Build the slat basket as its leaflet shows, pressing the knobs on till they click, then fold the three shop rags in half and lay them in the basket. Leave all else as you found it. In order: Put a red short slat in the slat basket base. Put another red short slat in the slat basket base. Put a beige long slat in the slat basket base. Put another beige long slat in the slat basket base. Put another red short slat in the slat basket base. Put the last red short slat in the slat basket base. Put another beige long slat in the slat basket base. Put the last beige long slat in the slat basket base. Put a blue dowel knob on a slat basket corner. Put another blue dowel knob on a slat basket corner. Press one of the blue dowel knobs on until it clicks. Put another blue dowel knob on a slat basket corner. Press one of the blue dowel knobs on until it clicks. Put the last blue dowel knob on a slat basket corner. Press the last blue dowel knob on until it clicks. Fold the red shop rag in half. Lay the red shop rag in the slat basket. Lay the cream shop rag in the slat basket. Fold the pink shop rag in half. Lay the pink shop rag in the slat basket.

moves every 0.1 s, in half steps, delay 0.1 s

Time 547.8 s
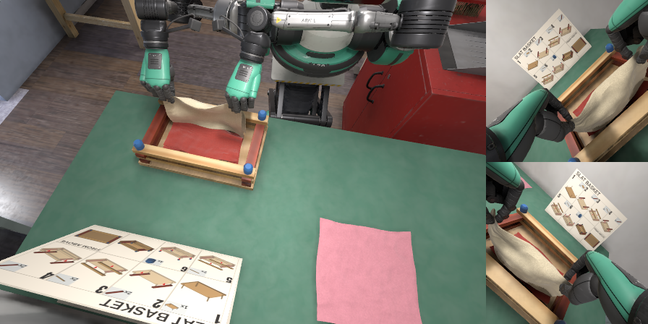C562 R456637375502600500494500400000t515537624i517551624m506545563r490543556l478542551e451630472 L502636365500600499540501592000t516462624i517450624m507455563r490457556l478458551e597579372

R497508491 L499508491
R498504493 L497504495e500510494
Le498510493
L500500500
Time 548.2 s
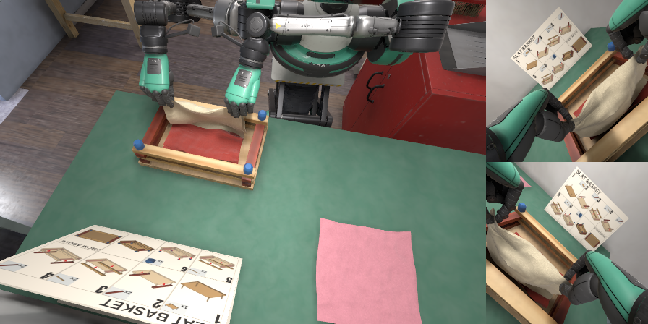C562 R455638372502600500494500400000t515537624i517551624m506545563r490543556l478542551e450629471 L502638363500600499540501592000t516462624i517450624m507455563r490457556l478458551e597580371

hold
hold
hold
hold
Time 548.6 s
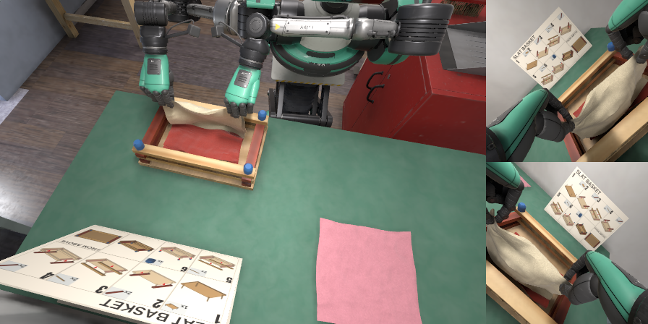C562 R455639372502600500494500400000t515537624i517551624m506545563r490543556l478542551e450629471 L502638363500600499540501592000t516462624i517450624m507455563r490457556l478458551e596581371

R501502502 L500500500
R501504502 L500502500
R501508502 L500506500
R501510502 L500508500
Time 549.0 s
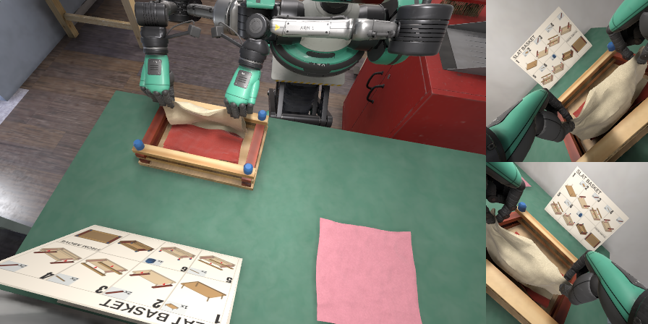C562 R455639373502600500494500400000t515537624i517551624m506545563r490543556l478542551e450629472 L502638362500600499540501592000t516462624i517450624m507455563r490457556l478458551e596581371

R501514504e503508505 L500510500
R501514504e506512506 L502512501e500514492
R501514504 L500512500e497520489
R501514502 L501510498e497520489
